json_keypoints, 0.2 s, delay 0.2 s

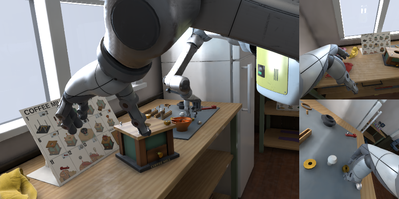R 292 -555 35, -1 0 -100, -71 -71 0, 20, tips 14 25 134, 16 76 135, 7 47 80, -11 44 71. L 582 418 342, -9 -50 -86, -94 33 -10, 104, tips 9 10 133, 25 -112 135, 6 -113 135, -11 -113 131. Base. Camera 514 845 473, 0 -97 -23, -100 2 -8
{"right": {"points": [292.8, -555.0, 154.9, 306.4, -540.7, 34.8, 277.9, -569.2, 34.9], "thumb": [14.4, 25.1, 133.6], "index": [16.3, 76.2, 135.2], "middle": [7.1, 46.8, 79.6], "ring": [-10.8, 43.6, 71.2]}, "left": {"points": [593.4, 478.2, 445.5, 524.5, 438.5, 336.5, 640.5, 397.2, 348.4], "thumb": [8.8, 9.9, 133.1], "index": [24.9, -112.5, 134.8], "middle": [6.5, -112.6, 135.3], "ring": [-11.3, -113.1, 131.3]}, "base": [0.0, 0.0, 0.000]}

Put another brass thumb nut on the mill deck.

{"right": {"points": [292.7, -554.9, 145.4, 306.3, -540.5, 25.3, 277.7, -569.2, 25.5], "thumb": [14.8, 25.1, 133.6], "index": [16.2, 76.0, 135.2], "middle": [7.1, 46.9, 79.9], "ring": [-10.7, 43.6, 71.3]}, "left": {"points": [593.1, 478.3, 445.6, 524.2, 438.6, 336.5, 640.1, 397.2, 348.5]}, "base": [-0.1, 0.0, 0.000]}
